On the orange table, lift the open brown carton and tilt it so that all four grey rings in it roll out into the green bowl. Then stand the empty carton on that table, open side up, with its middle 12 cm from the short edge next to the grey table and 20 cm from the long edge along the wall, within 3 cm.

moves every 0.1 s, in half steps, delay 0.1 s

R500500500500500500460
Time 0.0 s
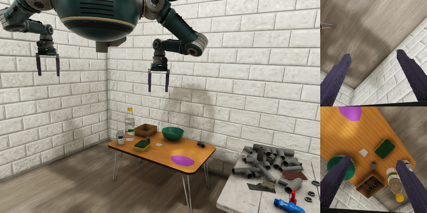C513 R498547514500600500402500479080e537488475 L348533529500600500402500479080e344472474

R501498514503504500460
R500494535507508495460
R500490557512514492500
R501486571518520492460
R500482581521524492465
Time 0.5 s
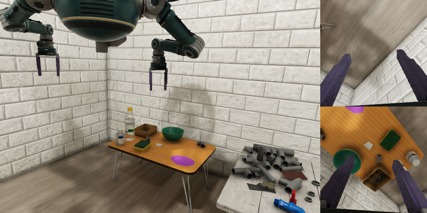C513 R498545523504600506401505487062e534490478 L348532529500600500402500479080e344472474

R499478594524526492500
R498474601525524493500
R499472603527524494500
R500472605527524494500
R499470606527524494500
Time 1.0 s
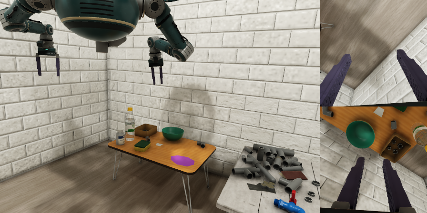C513 R498539549514596526401511512032e525494490 L348533529500600500402500479080e344472474

R497470605528524496500
R497470605530522497500
R500472599528522498500
R499472591528522498500
R497474581530520500500
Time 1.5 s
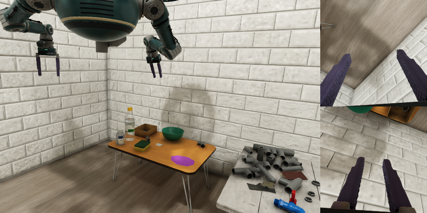C513 R497531577525587544407508536032e512492503 L348533529500600500402500479080e344472474

R499480567527516500500
R500484554521512500500
R498484550516508501500
R498490536510504501500
R498496517504502501500
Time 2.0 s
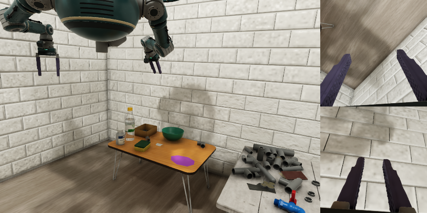C513 R497526593531577556412500548032e503489510 L348533529500600500402500479080e344472474

hold
hold
hold
R500502500 L500502500
R500508500e503506500 L500508500e500508500
R501516499e501514501 L500514500e500516500
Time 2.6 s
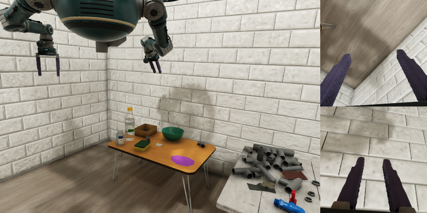C513 R497525594531577556412500548032e502489511 L348533529500600500402500479080e344472474

R501522499e501522501 L500522500e500522500
R500528500e500528500 L500528500e500528500
R500534500e499534501 L500534500e500534500
R500540500e500538500 L500540500e500538500
R500548500e500542500 L500548500e500544500
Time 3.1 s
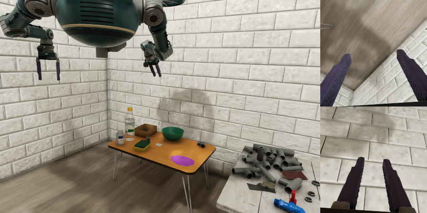C513 R497531594531577556412500548032e502495511 L348538529500600500402500479080e344478474

R500552500e499544499 L500550500e500546500
R500544500e499542499 L500544500e500542500
R500542500e500540500 L500542500e500542500
R500540500e500540500 L500540500e500542500
R500538500e500540500 L500538500e500540500
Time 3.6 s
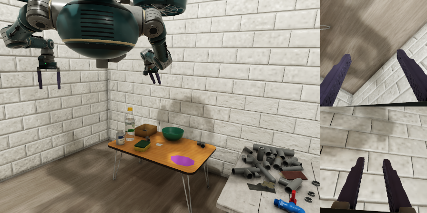C513 R497545594531577556412500548032e502506510 L348552529500600500402500479080e344490474

R500538500e500540500 L500540500e500538500
R500542500e500540500 L500542500e500540500
R500540500e500540500 L500540500e500540500
R500538500e500540500 L500538500e500540500
R500540500e500540500 L500540500e500540500
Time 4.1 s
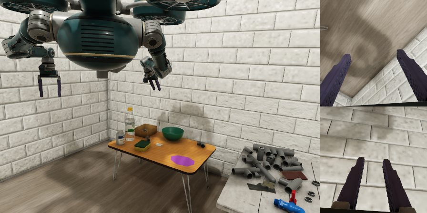C513 R497556594531577556412500548032e502517510 L348563529500600500402500479080e344501474

R500542500e500540500 L500540500e500540500
R500540500e500540500 L501540499e500538500
R500538500e499538501 L501538501e500538500
R500538500e500538500 L500538500e500538500
R500536500e501538501 L500536500e500538500
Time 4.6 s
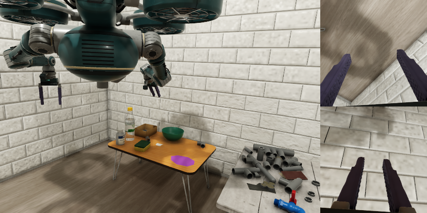C513 R497567594531577556412500548032e502528510 L348574529500600500402500479080e344512474

R500540500e500540500 L500540500e500540500
R500540500e499540501 L500542500e500540500
R500540500e500540500 L500540500e500540500
R500538500e500540500 L500536500e500540500
R500538500e500540500 L500538500e500540500
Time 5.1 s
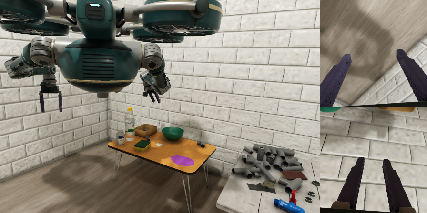C513 R497577594531577556412500548032e502539510 L348584529500600500402500479080e344522474

R500540500e500540500 L500542500e500540500
R500540500e500540500 L500540500e500540500
R500538500e500538500 L500536500e500538500
R500538500e500538500 L500538500e500538500
R500538500e500538500 L500540500e500538500
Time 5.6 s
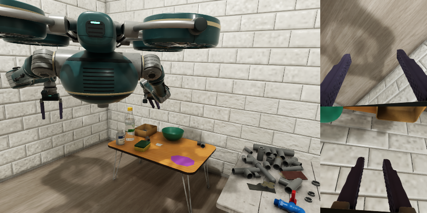C513 R497588594531577556412500548032e502550510 L348595529500600500402500479080e344533474

R500538500e500538500 L500540500e500538500
R500538500e500538500 L500538500e500538500
R500540500e500540500 L500538500e500540500
R500540500e500540500 L500538500e500540500
R500538500e500538500 L500538500e500538500
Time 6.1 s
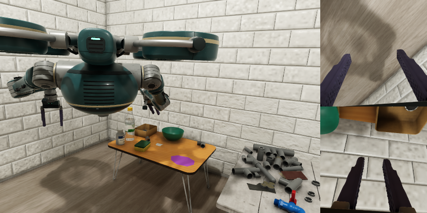C513 R497598594531577556412500548032e502560510 L348606529500600500402500479080e344544474

R500536500e500536500 L500538500e500538500
R500538500e500538500 L500538500e500538500
R500538500e500538500 L500536500e500538500
R500536500e501538501 L500536500e500536500
R500532500e500536503 L500532500e497536500
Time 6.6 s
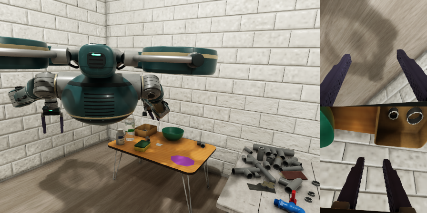C513 R497609594531577556412500548032e502571510 L348616529500600500402500479080e344554474

R500526500e500534503 L500526500e497534500
R500518500e500524503 L500518500e500524500
R500510500e501512501 L500512500e500512500
R500504500
hold
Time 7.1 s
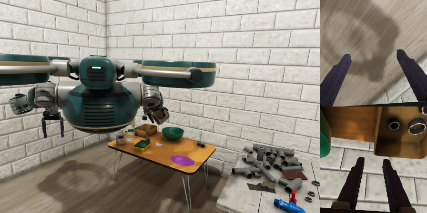C513 R497615594531577556412500548032e502578511 L348622529500600500402500479080e344561474

hold
R500504500
R499518499
R499532499499500499500
R500540500
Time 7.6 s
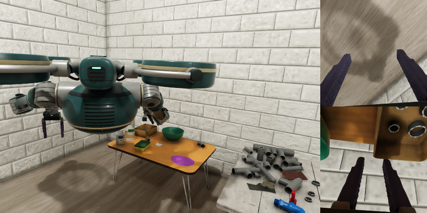C513 R497617594531577556412500548032e502578510 L348622529500600500402500479080e344561474

R500542503
R500538503
R502532504
R502524504
R501518501
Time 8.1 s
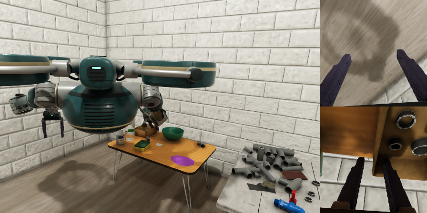C513 R497627595531577556412501548032e500580510 L348622529500600500402500479080e344561474

R500510500
hold
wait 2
R500500500500500500468
hold
hold
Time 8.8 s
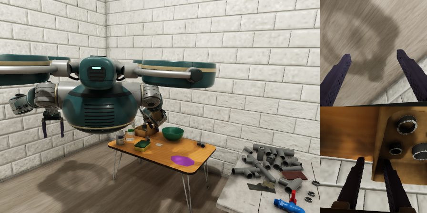C513 R497629595531577556412500548032e499581510 L348622529500600500402500479080e344561474

hold
hold
hold
hold
hold
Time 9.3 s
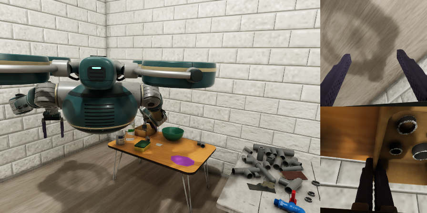C513 R497629595531577556412500548002e499581510 L348622529500600500402500479080e344561474

R501490499
R501470499
R508446497500496500500
R518426495500490500500
R531420493500482500500
